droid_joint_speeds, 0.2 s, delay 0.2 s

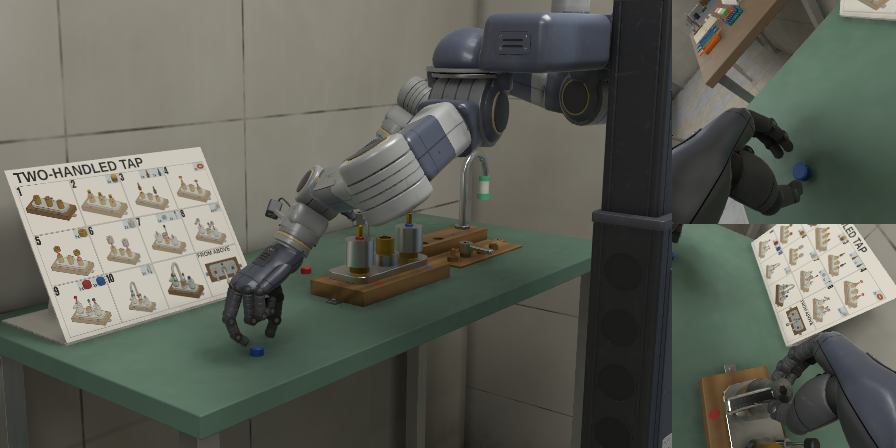R joints 16 95 -95 109 64 -58 54, 396 82 158, 0 0 -100, 66 75 0, 19, tips 15 28 124, 24 62 125, 7 64 125, -10 42 56, -22 42 51. L joints 100 76 -117 123 27 -87 110, 301 445 37, 0 0 -100, -24 -97 0, 34, tips 15 -22 124, 24 -71 125, 6 -71 126, -10 -41 66, -22 -39 60. Torso joints 573. Base. Camera -678 1372 487, 65 -74 -20, -75 -66 0

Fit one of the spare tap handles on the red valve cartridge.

[0.01, -0.05, -0.04, 0.01, -0.07, 0.02, 0.02, 0.95, 0.000, 0.000, 0.000, 0.000, 0.000, 0.000, 0.000, 0.000, 0.000, 0.000, 0.000, 0.000, 0.000, 0.000, 0.000, 0.00, 0.00, 0.00, 0.00, 0.00, 0.00, 0.00, 0.64, 0.000, 0.000, 0.000, 0.000, 0.000, 0.000, 0.000, 0.000, 0.000, 0.000, 0.000, 0.000, 0.000, 0.000, 0.000, 0.000, 0.000, 0.000, 0.00]
